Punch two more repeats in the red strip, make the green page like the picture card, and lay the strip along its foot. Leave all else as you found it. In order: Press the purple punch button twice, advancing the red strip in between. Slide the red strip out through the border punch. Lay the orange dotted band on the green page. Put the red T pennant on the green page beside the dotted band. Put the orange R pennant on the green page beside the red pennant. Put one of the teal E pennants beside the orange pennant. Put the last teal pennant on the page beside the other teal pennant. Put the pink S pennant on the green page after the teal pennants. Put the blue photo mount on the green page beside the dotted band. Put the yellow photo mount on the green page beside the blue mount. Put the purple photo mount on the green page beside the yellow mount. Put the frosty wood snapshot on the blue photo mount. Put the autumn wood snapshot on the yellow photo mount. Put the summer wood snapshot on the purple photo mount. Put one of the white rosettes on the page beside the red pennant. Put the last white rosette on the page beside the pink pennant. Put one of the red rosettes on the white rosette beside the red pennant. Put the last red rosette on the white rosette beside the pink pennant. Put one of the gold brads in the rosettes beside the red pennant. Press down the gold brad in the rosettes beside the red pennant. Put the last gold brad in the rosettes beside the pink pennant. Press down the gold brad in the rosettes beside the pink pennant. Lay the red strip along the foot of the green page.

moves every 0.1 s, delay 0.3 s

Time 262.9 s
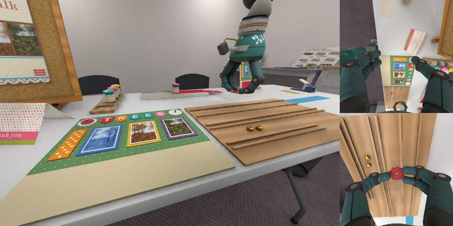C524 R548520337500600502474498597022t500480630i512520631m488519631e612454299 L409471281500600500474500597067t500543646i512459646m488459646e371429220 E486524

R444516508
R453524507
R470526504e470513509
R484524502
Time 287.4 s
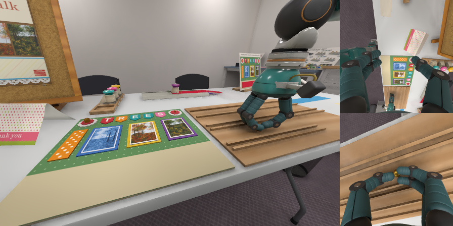C524 R559539315499600500400499500004t500487630i512509631m488509631e624456286 L409471281500600500474500597067t500543646i512459646m488459646e371429219 E486524

R476468513500496500500
R463471520500494500500
R452480526500493500500
R447489528500494500500e456518545
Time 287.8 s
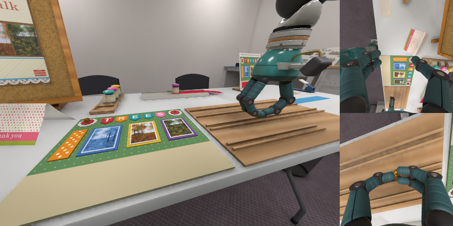C524 R556528316499600500400499497004t500487630i512509631m488509631e624453286 L409471281500600500474500597067t500543646i512459646m488459646e371429220 E486524

R445496529500494499500e449516543
R446500529501493500500e448514536
R446506528501493500500
R448511527501494500500
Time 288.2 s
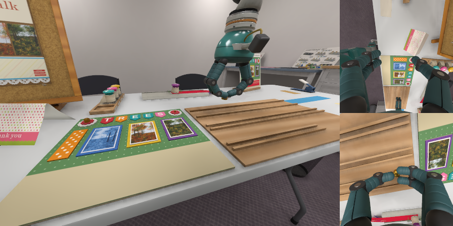C524 R535520327499600499401498488004t500487630i512509631m488509631e610460302 L409471281500600500474500597067t500543646i512459646m488459646e371429219 E486524

R457518522500495500500
R468523517501495501500
R482524511501496501500
R492520505
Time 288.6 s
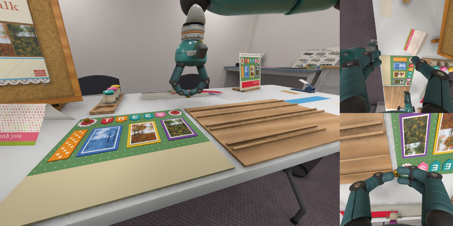C524 R512524339499600499402499479004t500487630i512509631m488509631e586466316 L409471281500600500474500597067t500543646i512459646m488459646e371429219 E486524

R497514501
R499509500
R500507500
R501505500
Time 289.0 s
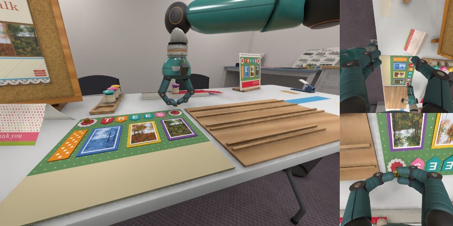C524 R505533343499600499403499474004t500487630i512509631m488509631e576472318 L409471281500600500474500597067t500543646i512459646m488459646e371429219 E486524

R501503500
hold
hold
hold
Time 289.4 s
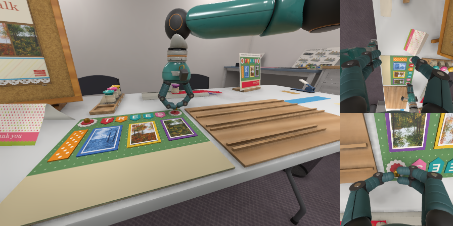C524 R505535343499600500403499474004t500487630i512509631m488509631e576474318 L409471281500600500474500597067t500543646i512459646m488459646e371429219 E486524

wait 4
R499502500
R499504500
R500505500
R500505500
R500505500
hold
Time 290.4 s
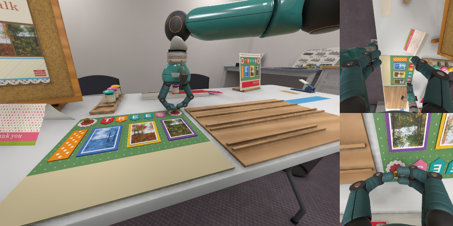C524 R505536343499600500403499474004t500487630i512509631m488509631e576475318 L409471281500600500474500597067t500543646i512459646m488459646e371429219 E486524

R500500500
hold
hold
hold
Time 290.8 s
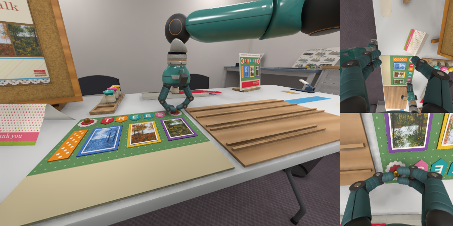C524 R505538343499600500403499474004t500487630i512509631m488509631e576475318 L409471281500600500474500597067t500543646i512459646m488459646e371429219 E486524

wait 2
Rm500498499
Rt500501499i500500499m500500499
Rt500498499i500505500m500505500
Rt500495500i500507500m500507500
Rt500495500i500508500m500507500
Ri500504500
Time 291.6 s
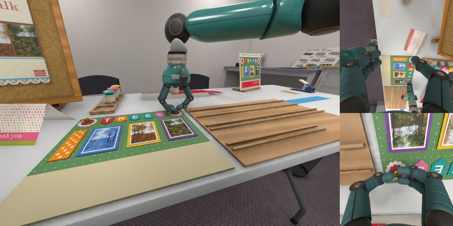C524 R505538343499600500403499474004t500487630i512509631m488509631e576475318 L409471281500600500474500597067t500543646i512459646m488459646e371429219 E486524

Ri500502500
hold
hold
hold
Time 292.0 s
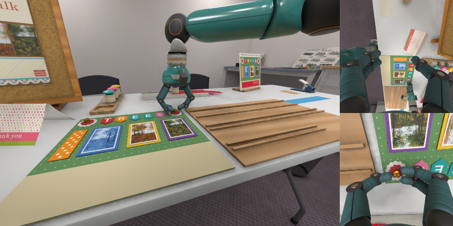C524 R505538343499600500403499474017t500483629i512516631m488516630e576475318 L409471281500600500474500597067t500543646i512459646m488459646e371429219 E486524

hold
R500498500
R500496500
R500494500
R498494500
R495496499
R492498498
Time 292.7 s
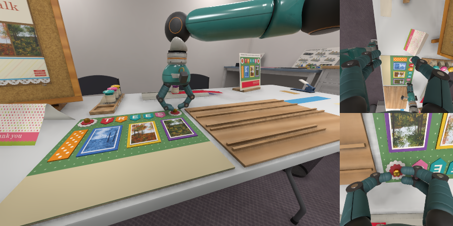C524 R505536343499600500403499474017t500482629i512516631m488516630e576475318 L409471281500600500474500597067t500543646i512459646m488459646e371429219 E486524

R491500498
R492502498
R495503498
R498504499
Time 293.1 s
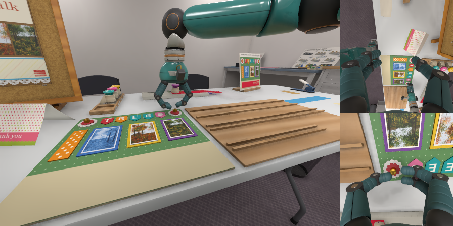C524 R502535342499600500403499474017t500482629i512516631m488516630e574474319 L409471281500600500474500597067t500543646i512459646m488459646e371429219 E486524

R500506500
R501507500
R501507500
R500508500
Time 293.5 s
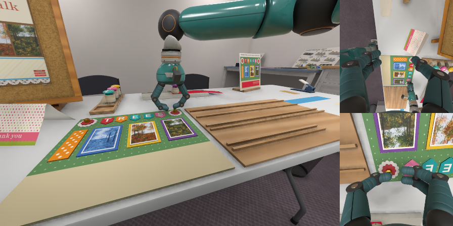C524 R500536342499600500403499474017t500482629i512516631m488516630e572475319 L409471281500600500474500597067t500543646i512459646m488459646e371429219 E486524

R500509500
R499509500t500498504
R499509499
R499507499t500497505
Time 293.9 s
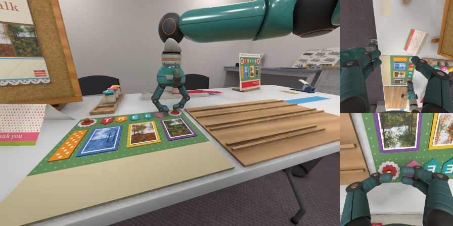C524 R501538342499600500403499475015t500484627i512516631m488516630e572476319 L409471281500600500474500597067t500543646i512459646m488459646e371429220 E486524

R499504499t500497506
R499500499t500497506
R500496500t500497506
R500494500
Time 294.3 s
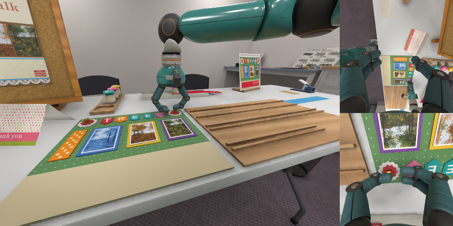C524 R501538342499600500403499475016t500483627i512516631m488516630e572476319 L409471281500600500474500597067t500543646i512459646m488459646e371429220 E486524

R501495500
R500497500t500500499
Rt500502497
Rt500502497
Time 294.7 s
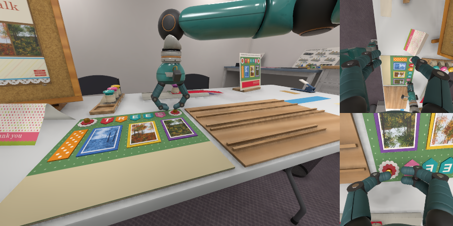C524 R500535342499600500403499474019t500481633i512516631m488516630e572475319 L409471281500600500474500597067t500543646i512459646m488459646e371429219 E486524

Rt500501498
hold
R500498500
R500491500
R501481501500498500500
R504466502500490500500
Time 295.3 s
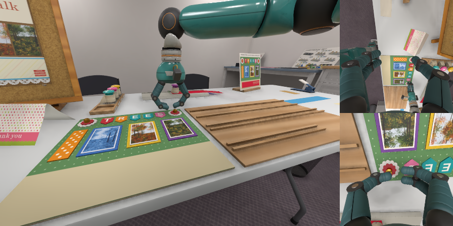C524 R500535342499600500403499474017t500482630i512516631m488516630e572475319 L409471281500600500474500597067t500543646i512459646m488459646e371429219 E486524

R509453505500482500500
R520448510500476500500e513470498
R532450516500472499500
R542460521500471500500
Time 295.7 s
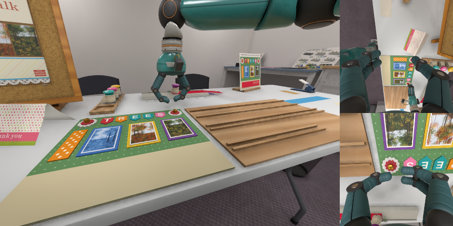C524 R501527342499600500405499468017t500482630i512516631m488516630e573471319 L409471281500600500474500597067t500543646i512459646m488459646e371429219 E486524

R549469524500470500500
R554478526500470500500
R556482528500470500500
R557484528500470499500
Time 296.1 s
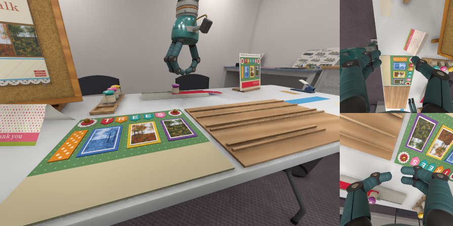C524 R514506348499600500425499434017t500482630i512516631m488517630e581460317 L409471281500600500474500597067t500543646i512459646m488459646e371429219 E486524

R556485528501469499500e518488490
R556485529501469500500
R555485528501470500500
R549488524500474499500
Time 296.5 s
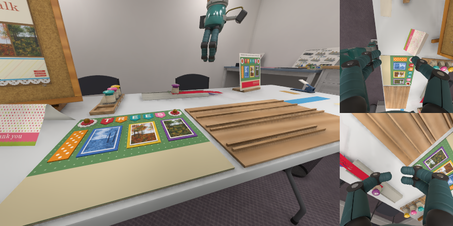C524 R538498360499600499460499408017t500482630i512516631m488517630e593457313 L409471281500600500474500597067t500543646i512459646m488459646e371429219 E486524

R541488520501478499500
R529492515501484500500
R517495509501490500500
R507498504501495499500
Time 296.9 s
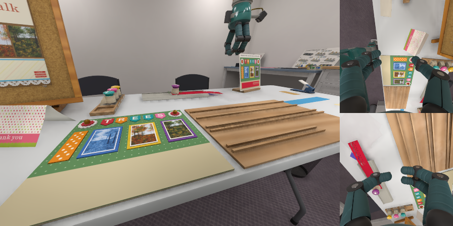C524 R561492371500600499501499400017t500482630i512516631m488517630e597453310 L409472281500600500474500597067t500543646i512459646m488459646e371429219 E486524

hold
hold
R500500500
Rt500494506i500507506m500507506
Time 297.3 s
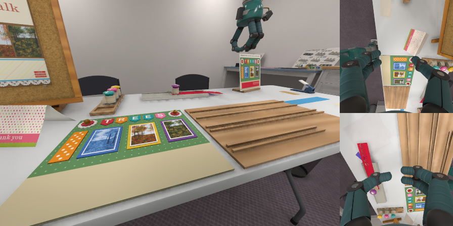C524 R570489376500600500518500402017t500482630i512516631m488517630e597452309 L409472281500600500474500597067t500543646i512459646m488459646e371429219 E486524

Rt500478515i500524516m500524516
Rt500456517i500544517m500544517
Rt500455510i500548509m500548509
Rt500465500i500533500
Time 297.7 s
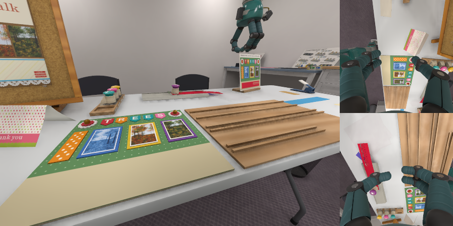C524 R570490376500600500518500402024t500479633i512520635m488520634e597452309 L409472281500600500474500597067t500543646i512459646m488459646e371429219 E486524

Rt500482497i500516497m500517497
Ri500506498
Rm500502499
B501500500
